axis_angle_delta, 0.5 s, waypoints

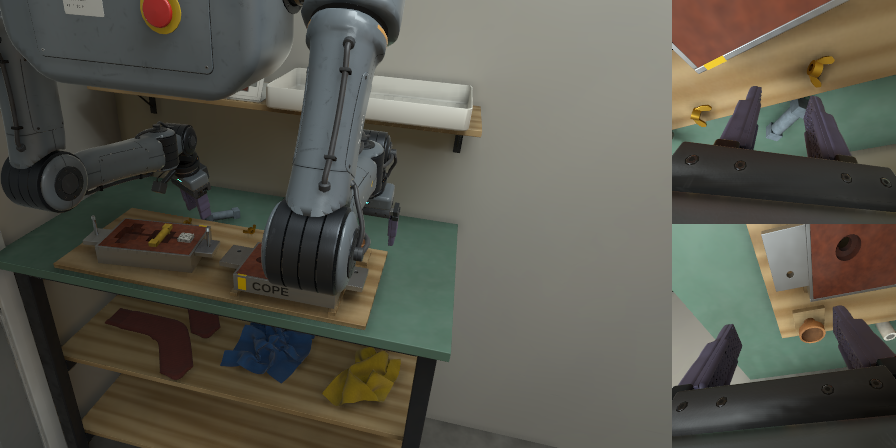R 275 -246 160, 30 0 -95, 0 100 0, 94. L 414 209 72, 27 -2 -96, 44 89 10, 45. Base. Camera -600 -371 651, 86 19 -47, 24 -97 5

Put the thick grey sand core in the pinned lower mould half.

right position: 0.0 0.0 0.0
left position: 7.8 -1.6 -2.6; rotation: 0.16 0.52 -0.84 23.6
